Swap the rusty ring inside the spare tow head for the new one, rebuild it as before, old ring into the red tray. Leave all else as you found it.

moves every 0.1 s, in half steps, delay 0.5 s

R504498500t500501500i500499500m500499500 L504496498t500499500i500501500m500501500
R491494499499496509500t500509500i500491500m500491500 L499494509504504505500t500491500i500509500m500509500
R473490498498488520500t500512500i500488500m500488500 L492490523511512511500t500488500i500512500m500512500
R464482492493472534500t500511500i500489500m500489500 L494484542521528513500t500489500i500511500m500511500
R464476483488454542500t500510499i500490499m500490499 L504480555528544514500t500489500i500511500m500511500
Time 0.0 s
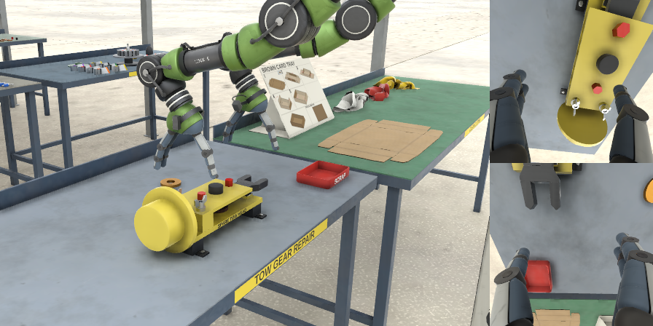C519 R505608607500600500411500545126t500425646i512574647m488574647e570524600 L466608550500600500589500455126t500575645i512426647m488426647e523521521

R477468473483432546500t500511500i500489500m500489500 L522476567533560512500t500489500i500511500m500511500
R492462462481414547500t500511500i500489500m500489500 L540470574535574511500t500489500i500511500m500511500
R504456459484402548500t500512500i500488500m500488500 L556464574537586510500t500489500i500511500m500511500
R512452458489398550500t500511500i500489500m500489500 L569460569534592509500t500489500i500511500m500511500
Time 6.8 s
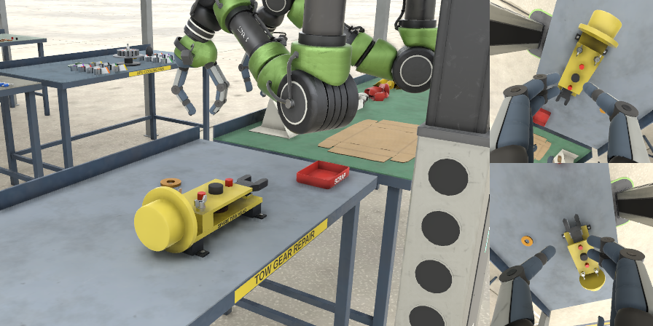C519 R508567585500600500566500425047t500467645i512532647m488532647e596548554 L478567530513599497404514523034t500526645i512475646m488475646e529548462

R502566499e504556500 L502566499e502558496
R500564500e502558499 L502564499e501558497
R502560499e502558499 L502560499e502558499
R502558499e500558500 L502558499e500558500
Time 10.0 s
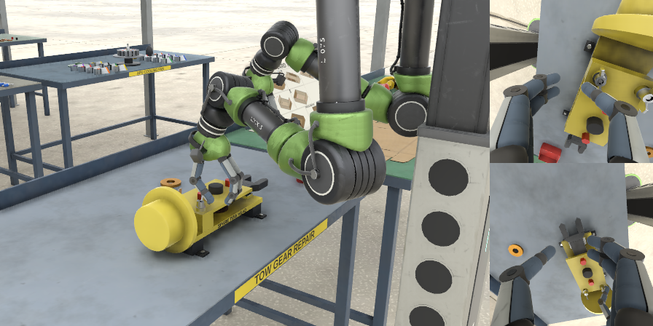C519 R508592585500600500566500425047t500467645i512532647m488532647e596573554 L487615522519598492410520538031t500523645i512475646m488475646e538572448

hold
hold
Lt500501500
hold
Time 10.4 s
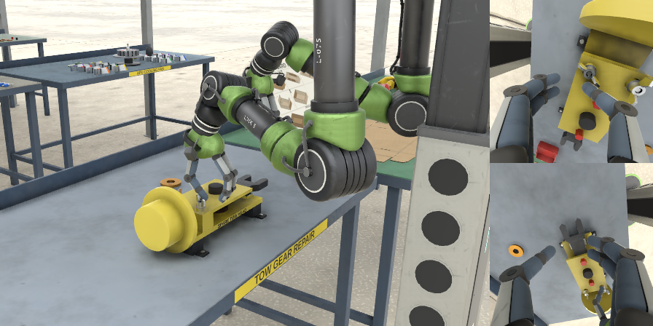C519 R508592585500600500566500425047t500467645i512532647m488532647e596573554 L483615525519598492410521539034t500526645i512475646m488475646e536573452

Lt500500499
Lt500499499
Lt500499500
Lt500499500
Lt500499500
hold
L498498497t500498500
L483498487
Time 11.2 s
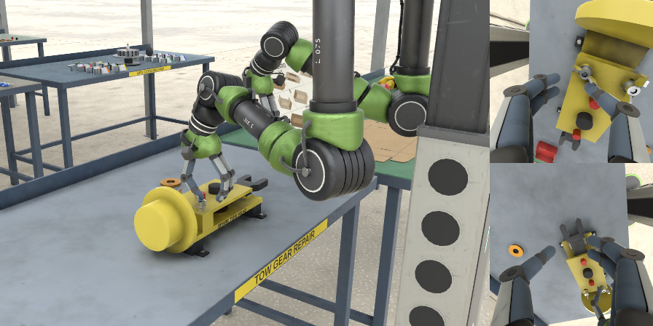C519 R508592585500600500566500425047t500467645i512532647m488532647e596573554 L482615525519598492410521539035t500528645i512475646m488475646e535573453

L467496475
L469496458
L484496444t500499500
L514496444
L539498452
L555498480
L560500507
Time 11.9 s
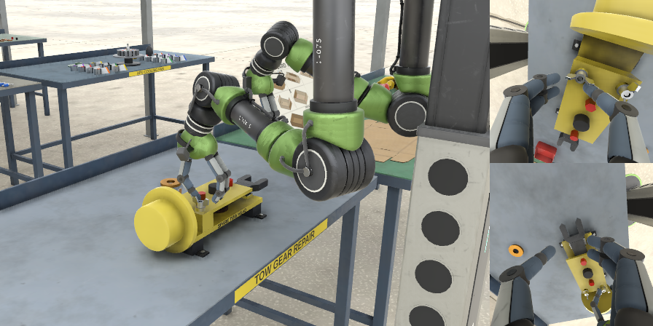C519 R508592585500600500566500425047t500467645i512532647m488532647e596573554 L478615522519598492410521539033t500526646i512475646m488475646e536573453

L544498537
L522498554t500497499
L489498557
L465498548
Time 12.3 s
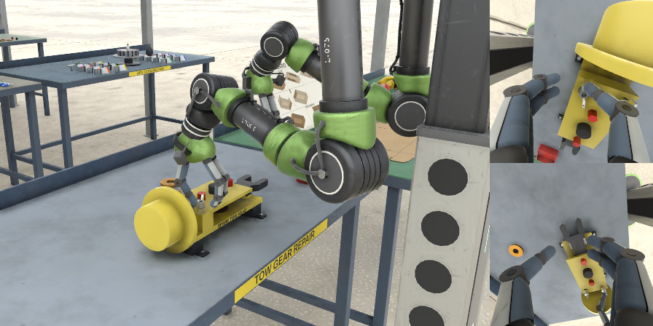C519 R508592585500600500566500425047t500467645i512532647m488532647e596573554 L482614515519598492410520539036t500528646i512475646m488475646e541571447

L448500523
L445500492t500504501
L458500462t500506501
L482498444t500506501
